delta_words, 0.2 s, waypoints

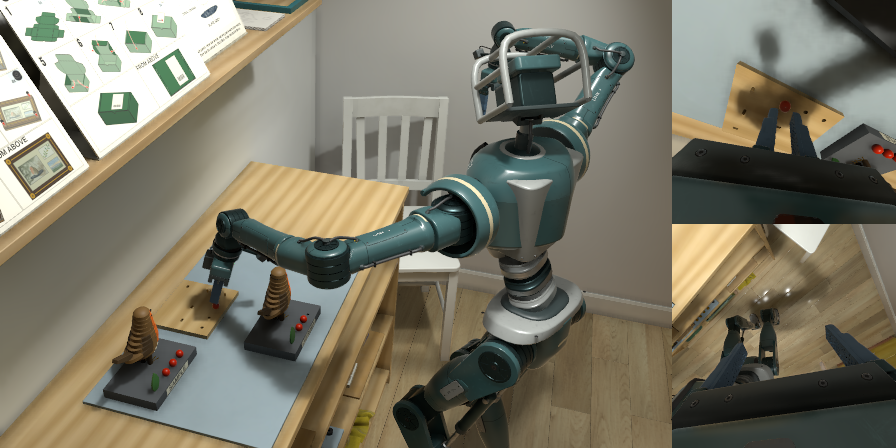R 453 792 1890, 0 100 0, 68 0 73, 110. L -266 1068 1388, -25 97 1, -4 0 -100, 19. Base. Camera 1979, 1 53 85, 100 -2 0

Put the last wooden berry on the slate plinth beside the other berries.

R right 0 L down 16 open 6
